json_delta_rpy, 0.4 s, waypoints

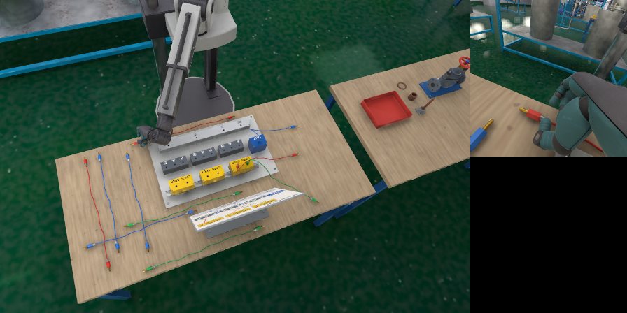R 492 -443 824, -2 -44 -90, -100 -3 3, 9, tips 18 28 104, 18 68 105, 6 36 86, -9 32 78, -18 32 71. Base. Camera 1344 -369 2276, -38 23 -90, 35 93 9

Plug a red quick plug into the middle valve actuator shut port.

{"arm": {"position": {"x": 1.2, "y": -17.1, "z": -19.7}, "rotation": {"roll": 0.1, "pitch": -0.1, "yaw": 1.8}, "thumb": {"thumb_x": -0.1, "thumb_y": -0.1, "thumb_z": 0.0}, "index": {"index_x": -0.1, "index_y": -0.2, "index_z": 0.0}, "middle": {"middle_x": -0.1, "middle_y": 0.2, "middle_z": 0.2}, "ring": {"ring_x": -0.1, "ring_y": -0.1, "ring_z": -0.5}, "little": {"little_x": 0.6, "little_y": 0.2, "little_z": 0.4}}, "base": {"forward": -0.2, "left": 0.0, "turn_left": 0.0}}
